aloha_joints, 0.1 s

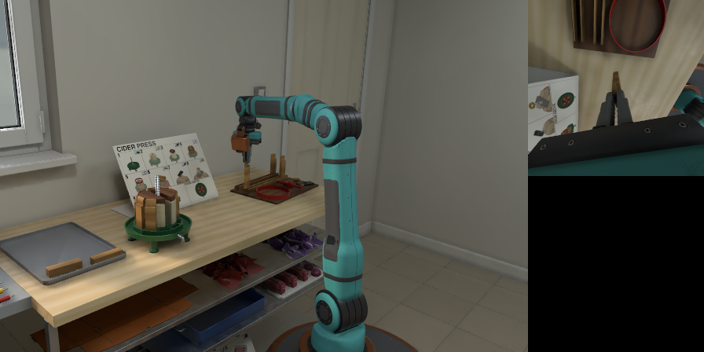R joints 10 4 92 -1 84 -131, 688 -115 189, 0 -1 -100, -86 -52 1, 6. Base. Camera -733 1117 671, 70 -66 -28, -68 -74 4
[0.178, 0.068, 1.611, -0.009, 1.462, -2.291, 0.06, 0.000, 0.000, 0.000]

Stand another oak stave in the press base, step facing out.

[0.072, 0.005, 1.674, -0.002, 1.470, -2.274, 0.06, 0.000, 0.000, 0.000]
